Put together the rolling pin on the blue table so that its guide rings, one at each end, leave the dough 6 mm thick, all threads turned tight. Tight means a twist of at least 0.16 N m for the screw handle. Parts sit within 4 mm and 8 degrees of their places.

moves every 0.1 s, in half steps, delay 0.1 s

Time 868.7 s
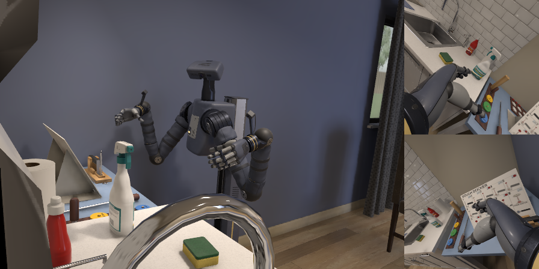C510 R416558652533533412408493463096t515488623i521606624m504606625r487607622l472604602e442621721 L514567532406534507507496600096t515512623i521394624m504394625r487393622l472396602e563620594

hold
R500496500 L500496500
R500488500e500488500 L500488500e500488500
R500478500e502478501 L500478500e499476502
R502466501e503466502 L500468500e498466503
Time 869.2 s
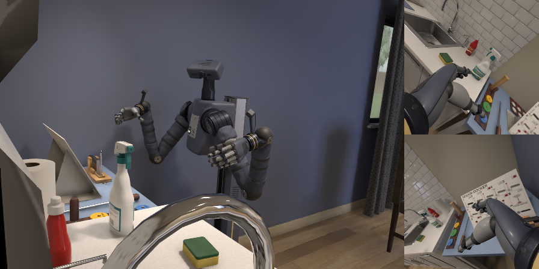C510 R416556652533533412408493463096t515488623i521606624m504606625r487607622l472604602e442620721 L514565532406534507507496600096t515512623i521394624m504394625r487393622l472396602e564619593

R502458501e500458500 L502458501e500458500
R500448500e492450498 L500448500e503452495
R500446500e490450497 L500446500e505450491
R500452500e494454499 L500452500e502454497
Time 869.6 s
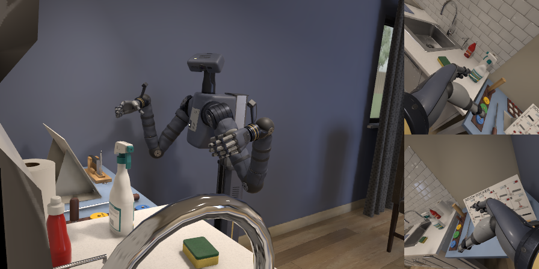C510 R416546652533533412408493463096t515488623i521606624m504606625r487607622l472604602e442611721 L514555532406534507507496600096t515512623i521394624m504394625r487393622l472396602e564610593

R500458500e500458500 L499458502e500458500
R499458502e500458500 L499458502e500458500
R499458502e500458500 L500456500e500458500
R500460500e503460499 L500458500e499458502
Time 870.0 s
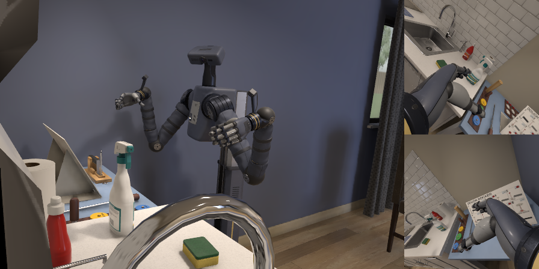C510 R416537653533533412408493463096t515488623i521606624m504606625r487607622l472604602e441601721 L514545532406534507507496600096t515512623i521394624m504394625r487393622l472396602e564601592

R500460500e502460501 L500460500e499458502
R500456500e500458500 L500458500e500458500
R500456500e498456499 L500456500e500458500
R500458500e500458500 L500458500e500458500
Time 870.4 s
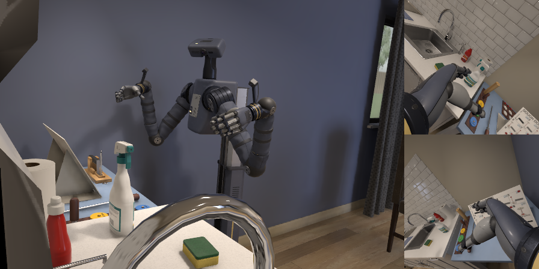C510 R416527652533533412408493463096t515488623i521606624m504606625r487607622l472604602e441592721 L514536532406534507507496600096t515512623i521394624m504394625r487393622l472396602e564592592

R500460500e502460501 L502460501e499460502
R500458500e500458500 L502458501e500458500
R502458501e500458500 L500458500e500458500
R502460501e502460501 L500460500e499460502
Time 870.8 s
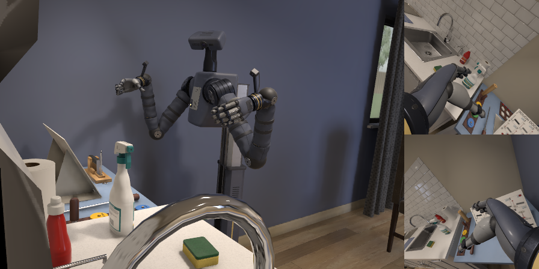C510 R416518652533533412408493463096t515488623i521606624m504606625r487607622l472604602e441583721 L514527532406534507507496600096t515512623i521394624m504394625r487393622l472396602e564583592

R500460500e502460501 L500460500e499460502
R500462500e504460500 L499460502e499460502
R500468500e511466502 L499468502e495464509
R500480500e512476503 L500480500e495476509
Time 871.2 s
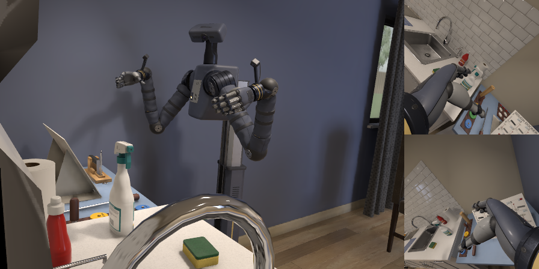C510 R416510652533533412408493462096t515488623i521606624m504606625r487607622l472604602e441575721 L514519532406534507507496600096t515512623i521394624m504394625r487393622l472396602e564574592

hold
R500498500 L500498500
hold
hold
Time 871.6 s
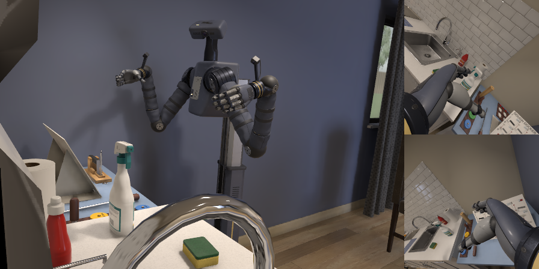C510 R416509652533533412408493463096t515488623i521606624m504606625r487607622l472604602e443572721 L514517532406534507507496600096t515512623i521394624m504394625r487393622l472396602e563571594

hold
hold
B500500504
B500500510
B500500519
